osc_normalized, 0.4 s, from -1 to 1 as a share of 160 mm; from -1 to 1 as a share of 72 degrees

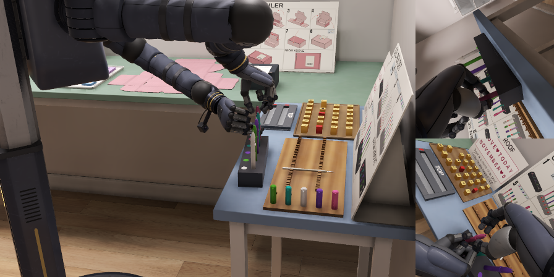R 496 -183 131, 0 -1 -100, 98 -21 0, 19, tips 16 31 124, 24 65 125, 7 64 125, -10 41 65, -22 39 59. L 495 -186 67, 71 -65 -26, 67 74 0, 0, tips 15 -36 124, 16 -54 124, 7 -45 63, -10 -43 56, -22 -42 51. Base. Camera -205 -1308 615, 40 83 -39, 89 -45 -5

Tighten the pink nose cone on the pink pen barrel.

[-0.006, -0.008, -0.005, 0.001, 0.003, 0.565, 0.58, 0.000, 0.000, 0.000, 0.000, 0.000, 0.000, 0.000, 0.000, 0.000, 0.000, -0.006, 0.004, 0.000, 0.000, 0.000, -0.001, -0.002, 0.000, 0.000, 0.000, 0.000, 1.00, 0.007, -0.020, -0.013, 0.007, 0.011, -0.003, 0.000, 0.000, 0.000, 0.000, 0.000, 0.000, 0.000, 0.000, 0.000, 0.000, 0.000, 0.000]
